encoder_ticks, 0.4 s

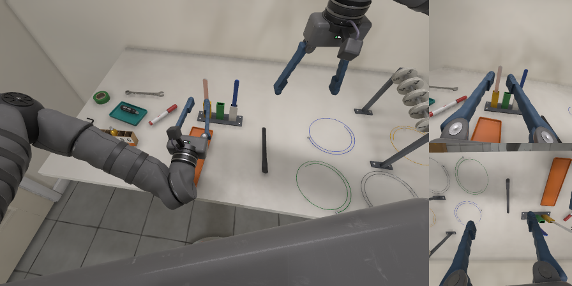R joints 99 65 -80 121 -124 129 -158, 419 -305 280, 0 0 -100, 19 98 0, 124. L joints 79 15 -127 124 11 -127 -21, 497 -43 192, 94 -34 8, -34 -94 0, 29. Camera 89 -13 613, 54 -10 -84, -18 -98 0
3171,2789,1133,3423,634,3519,247,124,2946,2214,604,3456,2176,608,1810,29

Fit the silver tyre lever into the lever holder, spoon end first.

done
